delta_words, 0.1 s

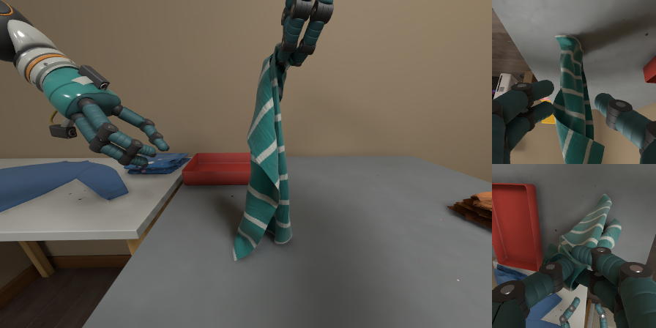R 63 -61 271, -11 96 26, 9 27 -96, 0, tips 0 -7 145, 12 6 147, -12 4 147. L -159 79 265, 72 69 -1, 0 1 100, 39, tips 0 29 146, 12 -27 147, -12 -27 147. Base. Head 0 22. Camera 1080, 0 37 93, 100 0 0

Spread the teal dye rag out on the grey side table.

R right 1 up 1 ccw 7t500531479i500475485m500474484 L right 8 up 10 away 10 tipnear 1 cw 5 tipright 3 open 1t500501500i500499500m500499500 B500500500
